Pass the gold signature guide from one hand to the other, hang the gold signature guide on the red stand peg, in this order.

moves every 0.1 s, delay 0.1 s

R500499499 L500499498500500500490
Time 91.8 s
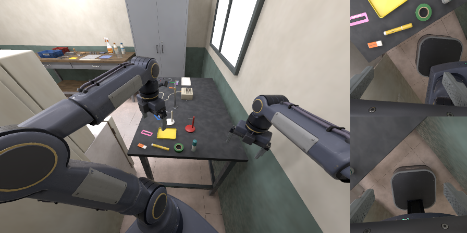C542 R572612322500600500577500436110e573542245 L477591342500600500577500436110e442540272

L500499503
L499499510501499500500
L497500521502498499500
L496500533502496499500
L496501544502495499500
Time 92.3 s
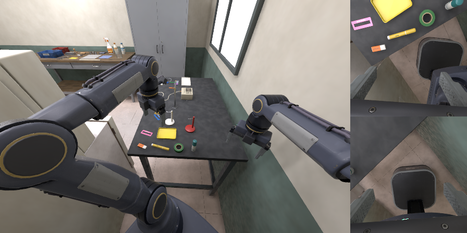C542 R572612322500600500577500436110e573542245 L476591351501600501579500438100e445539278

L495502551503495499500
L494504554504495498500
L494505555504495498500
L494506555504494499500
L494508554504494499500
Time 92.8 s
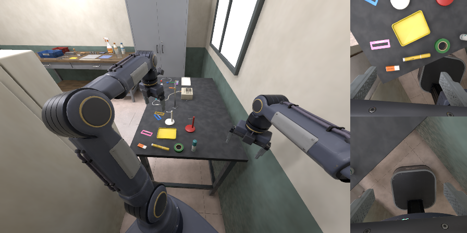C542 R572612322500600500577500436110e573542244 L473593380503600506584501446100e455538299

L495510554504494499500
L495512552504495498500
L495514552504495498500
L494517552504494499500
L495522551504494499500
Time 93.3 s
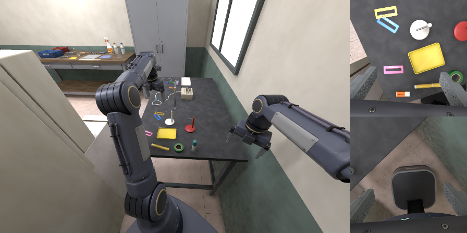C542 R572612322500600500577500436110e573542244 L470601408505599512589501455100e463547323

L495525549504494498500
L495529546504494498500
L496532543504494499500
L497536539504495499500
L497541536504495498500
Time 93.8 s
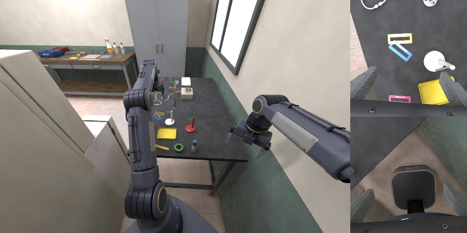C542 R572612322500600500577500436110e573542244 L467618433506598518593501465100e467566344

L497545530504494498500
L497548525504494498500
L499548518504495498500
L499547513504495499500
L500542508503496499500
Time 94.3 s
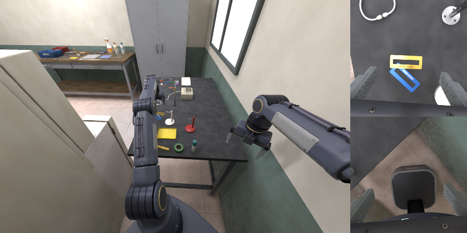C542 R572612322500600500577500436110e573542244 L466643446506597525597500474100e466581353

L500535503
L500525500501499500500
L500516499
L500509499
R500500498
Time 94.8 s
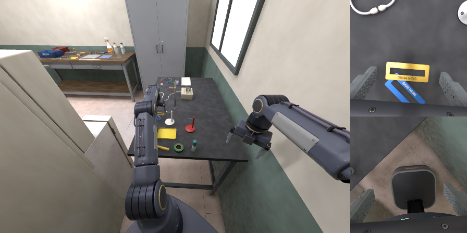C542 R572612322500600500577500436110e573542244 L466656447506596526597500476100e466585355

hold
hold
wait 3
L501497497
hold
hold
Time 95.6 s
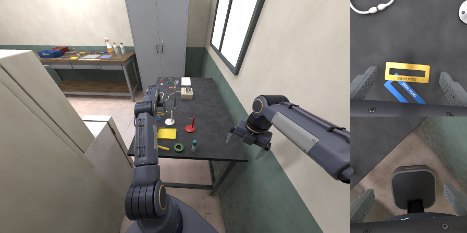C542 R572612322500600500577500436110e573542244 L466656447506596526597500476100e466584354

hold
L499501498
L498504498
L498508498
L499511498
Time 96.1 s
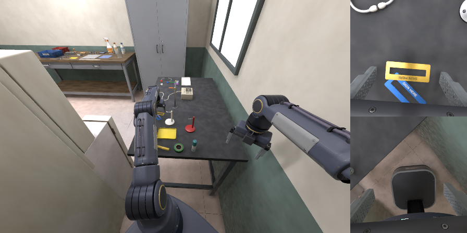C542 R572612322500600500577500436110e573542244 L465658447506596526597500476100e466585354

L500511499
L500510499501500501500
L500508499
L500505498
L500503498
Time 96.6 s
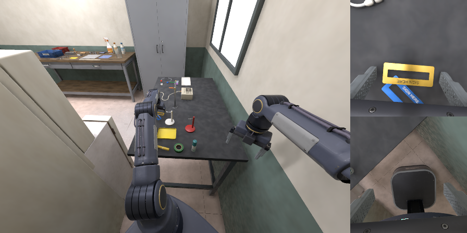C542 R572612322500600500577500436110e573542244 L465664447505596527597501476100e466586355

L500502499
hold
hold
L500499498
L500499498500500500476
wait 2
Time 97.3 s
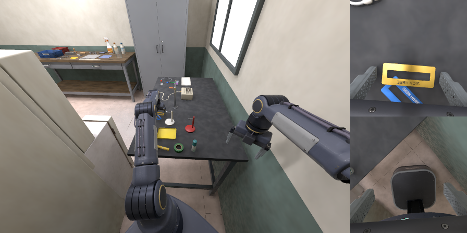C542 R572612322500600500577500436110e573542244 L465665447506596527597501476100e466587355

hold
hold
hold
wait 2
R497499502502499500460 L500495499
R492498506503498501460 L500489498
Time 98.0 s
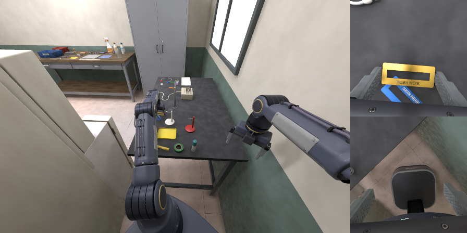C542 R572612322500600501577500436110e573542244 L465664447505596527597501476084e466587355

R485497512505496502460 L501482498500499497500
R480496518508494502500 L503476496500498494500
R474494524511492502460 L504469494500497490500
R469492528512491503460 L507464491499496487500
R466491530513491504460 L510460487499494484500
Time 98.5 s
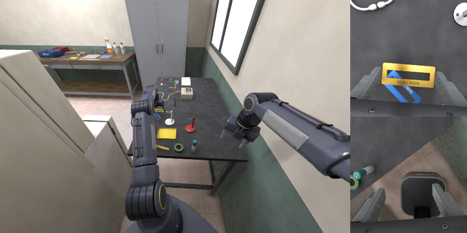C542 R560609333495599515584512446060e571542247 L467651445517595527597488480084e462581352

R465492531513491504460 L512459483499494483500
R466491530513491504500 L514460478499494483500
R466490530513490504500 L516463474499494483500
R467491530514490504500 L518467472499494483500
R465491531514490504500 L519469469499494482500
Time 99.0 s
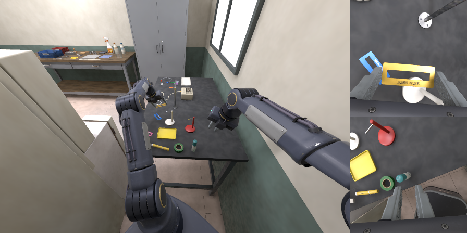C542 R542605350484592536590529467020e568545253 L475631434542586529591458492084e455565340

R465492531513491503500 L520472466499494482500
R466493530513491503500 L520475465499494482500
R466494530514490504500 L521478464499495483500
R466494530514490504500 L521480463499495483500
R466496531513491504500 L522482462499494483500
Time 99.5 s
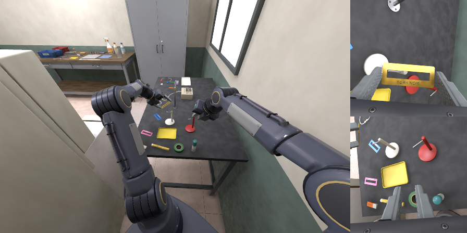C542 R523602368470580552591540492020e564550262 L486619416564569534573431502084e450551322

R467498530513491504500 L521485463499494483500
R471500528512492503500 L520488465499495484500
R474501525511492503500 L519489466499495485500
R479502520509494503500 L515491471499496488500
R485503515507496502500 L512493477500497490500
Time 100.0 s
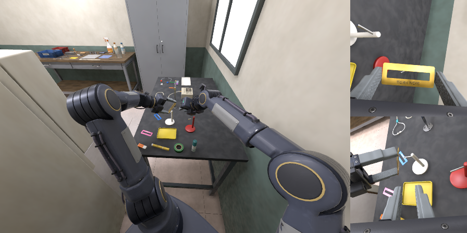C542 R508602382458567561589544513020e561559273 L496613398577550540551414510084e450543307

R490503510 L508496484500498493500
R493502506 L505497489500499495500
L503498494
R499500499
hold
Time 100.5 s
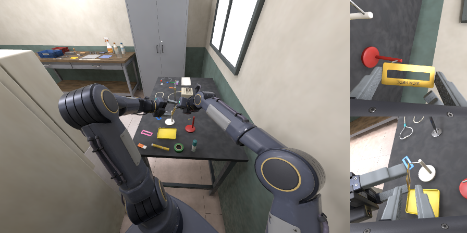C542 R505603386456564563588544516020e559562276 L499612394580544542543411511084e451541305

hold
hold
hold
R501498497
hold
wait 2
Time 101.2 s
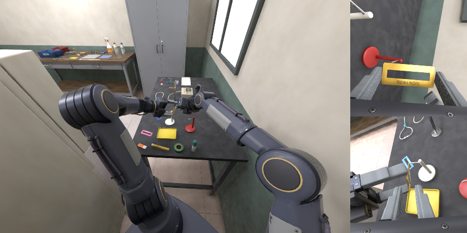C542 R505603386456564563588545515020e559562276 L499612394580544542544411511084e451541305

R499501500
R498503502
R496507505
R494509507
R494509508500500501500
R495507507
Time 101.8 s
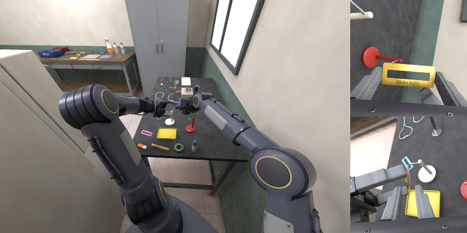C542 R503607389456565563588545516020e557566279 L499612394580544542544411511084e451541305

R496505504
R497503502
R499500500
hold
hold
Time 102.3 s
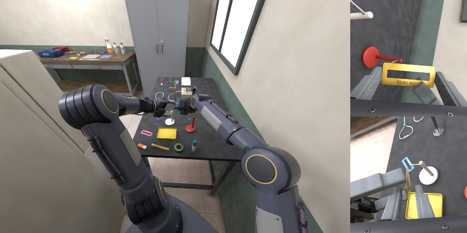C542 R501609391456564563588545515020e555568281 L499612394580544542544411511084e451541305

R500499498501500500480
hold
hold
hold
hold
hold
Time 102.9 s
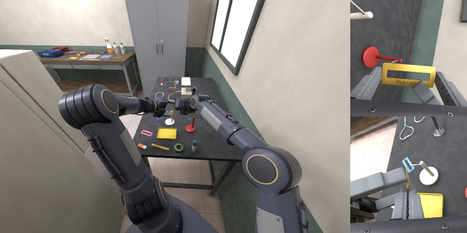C542 R501609391456564563588545516000e555568281 L499612394580544542544411511084e451541305

hold
hold
L499498498500500500521
hold
hold
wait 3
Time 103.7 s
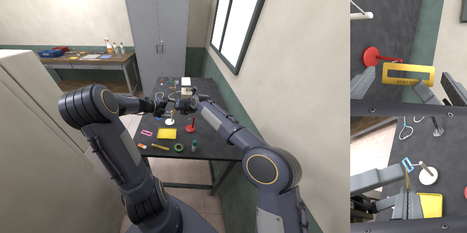C542 R501609391456564563588545516000e556568281 L498612394579544542544411511105e451541304

L498498497
L494496495
R503500499500499498500 L488492494
R509503500501498496500 L483489493499500500500
R516509501503497492500 L481488494
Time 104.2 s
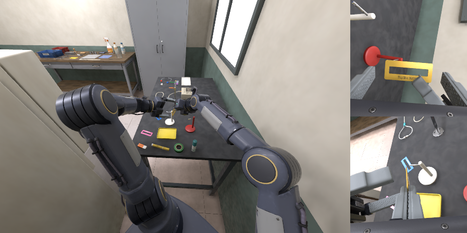C542 R502609391457565563589543517000e556568281 L495610392579544542544411511105e451541303

R522518502505495488500 L483490496
R524525503505494485500 L486492497500500501500
R522530502505494485500 L489493498
R518529501505494486500 L492494498
R516527501505495486500 L495496497
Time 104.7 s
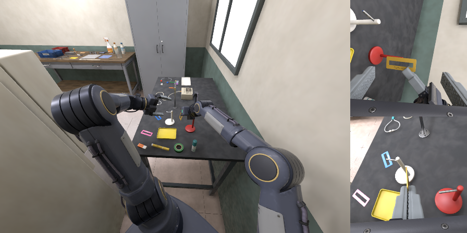C542 R514623393467569565594518529000e559570282 L486605391579545541545411512105e452539300

R512525501505495488500 L497498498
R508523500504496489500
R506520499502497492500 L500499499
R502518498
R502514499501500499500
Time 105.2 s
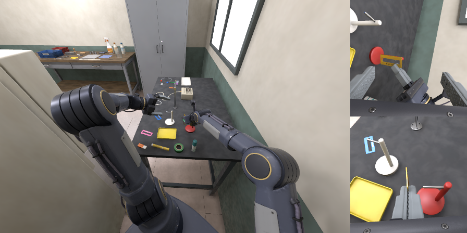C542 R518636394474570566593500536000e558572284 L486605391579545541544411512105e452539299

R501510499
R500505498
L500499498
hold
hold
hold
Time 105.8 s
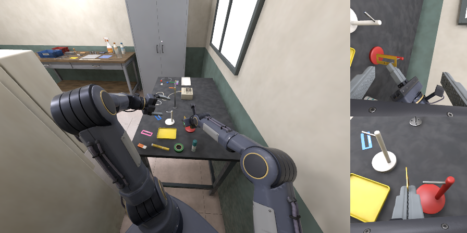C542 R518639394474570567593500536000e558573284 L486605391579545541544411512105e452539299

R503498500
R506498500
R510499501
R513500502
R515501503
R514501503
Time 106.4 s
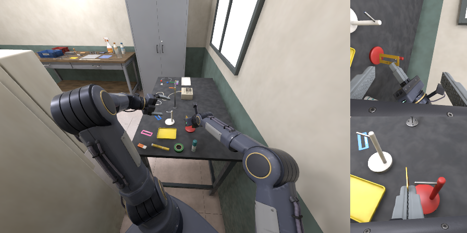C542 R523639395474570567593500536000e562574285 L486605391579545541544411512105e452539299

R512502502
R510503501
R506504500
R503505500
R501504499
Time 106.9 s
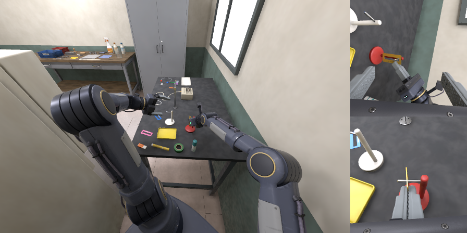C542 R528641397474570567593500536000e565577286 L486605391579545541544411512105e452539299

R500503499
hold
hold
hold
R500499498500500501512
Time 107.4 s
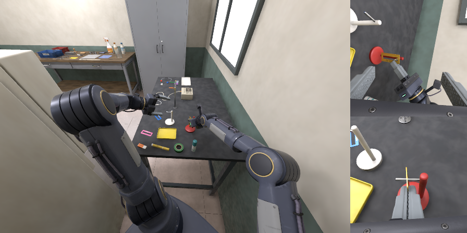C542 R528642397474570567593500536000e565577286 L486605391579545541544411512105e452539299

hold
hold
hold
hold
hold
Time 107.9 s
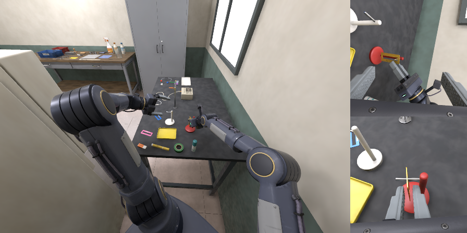C542 R528642397474570567593501536013e565577286 L486605391579545541544411512105e452539299

R501497498
R501495497
R501491495
R502487492
R504481490
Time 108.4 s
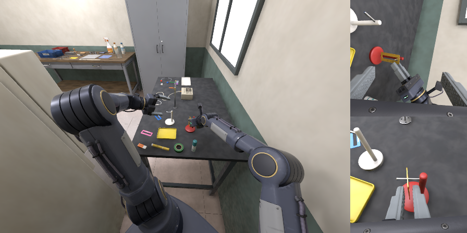C542 R528639395474570567593501536013e566575284 L486605391579545541544411512105e452539299

R505477488
R505471485500500500540
R506467483500500500540
R506466483500500500540
R506470484500500500540
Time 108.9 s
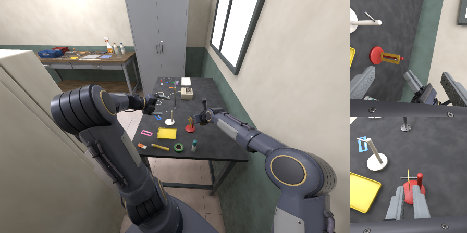C542 R531624388474570567593501536013e569564276 L486605391579545541544411512105e452539300

R505476487500500500540
R503484491500500500534
R501491495
R500496497
hold
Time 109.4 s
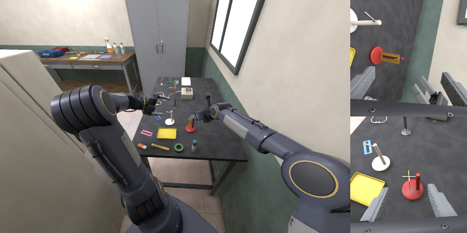C542 R533617384474569567593500536060e570559271 L486605391579545541544411512105e452539300

hold
hold
hold
hold
hold
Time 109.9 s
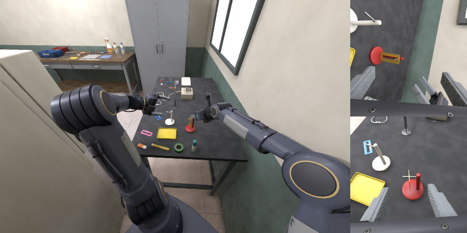C542 R533617384474569567593501536060e570559271 L486605391579545541544411512105e452539300

hold
hold
hold
hold
hold
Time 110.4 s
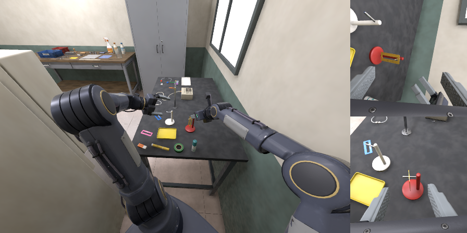C542 R533617384474569567593501536060e570559271 L486605391579545541544411512105e452539300

done
